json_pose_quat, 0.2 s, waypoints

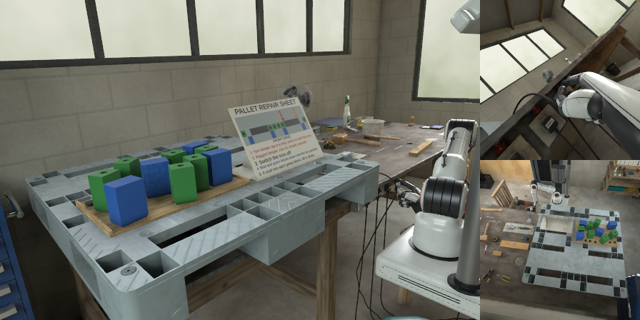R 398 -399 763, 95 30 5, 27 -92 27, 0, tips 47 111 134, 41 156 172, 7 57 91, -14 54 84, -31 53 78. Base. Camera -223 1093 1396, 72 -63 -28, -67 -74 -6
{"arm": {"position": [0.398, -0.399, 0.763], "rotation": [0.009, -0.659, -0.197, -0.726], "gripper": 0.000, "thumb": [0.047, 0.111, 0.134], "index": [0.041, 0.156, 0.172], "middle": [0.007, 0.057, 0.091], "ring": [-0.014, 0.054, 0.084], "little": [-0.031, 0.053, 0.078]}, "base": [0.000, 0.000, 0.000]}

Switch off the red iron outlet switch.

{"arm": {"thumb": [0.047, 0.111, 0.135], "middle": [0.007, 0.057, 0.090], "ring": [-0.014, 0.053, 0.083]}}
